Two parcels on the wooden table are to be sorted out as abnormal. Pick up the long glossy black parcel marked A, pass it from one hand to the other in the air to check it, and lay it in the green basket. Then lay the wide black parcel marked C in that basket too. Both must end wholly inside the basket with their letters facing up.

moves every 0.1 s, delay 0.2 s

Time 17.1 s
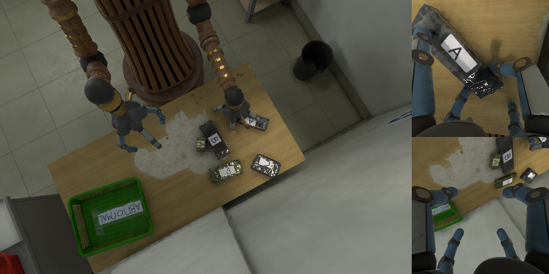C581 R444744292532589467564454438127t500426679i574500679m500573679r427500679e381757375 L540824329515599495470500405061t500540678i627500673m500459678r381500675e494757431

R504492502499496501500e488493482 L500466500500502499500
R505492502499497501500e489492483 L499467499500505498500i501500499
R505492502499497501500e490492484 L497470499500509498500
R504491501499497501500e491492484 L495474498500513497500
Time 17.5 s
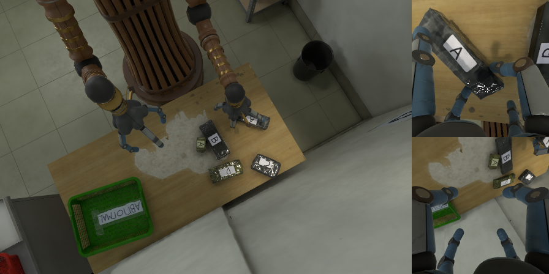C581 R446741292532589467567454442127t500426679i574500679m500573679r427500679e376754369 L540812329515599495469499405061t500540678i628500672m499459678r384500677e494757430

R504492502499497501500e492492484 L494478498500516496500
R505492502499496501500e493492485 L493479497499517495500
R505492502e494492485 L493479496499518495500
R504492501499497500500e494491485 L493479497499518495500
